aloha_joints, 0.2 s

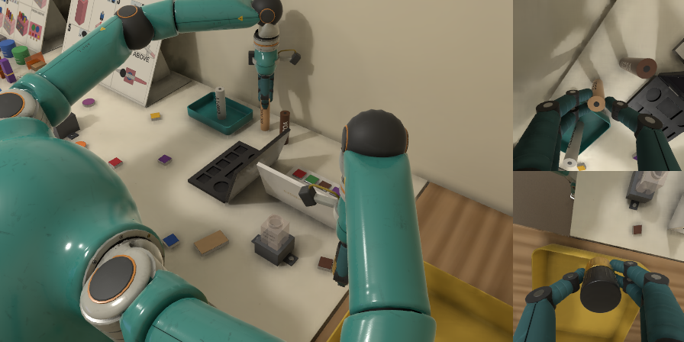R joints -43 102 103 121 -62 106 -162, 332 -375 176, -1 0 -100, 91 42 0, 31, tips 0 -24 145, 12 23 146, -12 24 146. L joints 129 46 -84 60 -77 94 -94, 645 127 94, -1 0 -100, -71 -70 0, 16, tips 0 16 146, 12 -16 147, -12 -17 147. Torso joints 330. Base. Camera -45 -587 731, 51 55 -66, 73 -68 -1
[2.252, 0.806, -1.468, 1.042, -1.338, 1.635, -1.638, 0.13, 0.000, 0.016, 0.146, 0.012, -0.016, 0.147, -0.012, -0.017, 0.147, -0.753, 1.788, 1.789, 2.115, -1.090, 1.852, -2.823, 0.24, 0.000, -0.024, 0.145, 0.012, 0.023, 0.146, -0.012, 0.024, 0.146, 0.330, 0.000, 0.000, 0.000]

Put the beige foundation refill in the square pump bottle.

[2.282, 0.801, -1.460, 1.015, -1.329, 1.671, -1.650, 0.01, 0.000, 0.007, 0.142, 0.012, -0.007, 0.144, -0.012, -0.010, 0.145, -0.753, 1.787, 1.790, 2.116, -1.090, 1.853, -2.823, 0.13, 0.000, 0.005, 0.133, 0.012, -0.001, 0.136, -0.012, -0.002, 0.136, 0.330, 0.000, 0.000, 0.000]
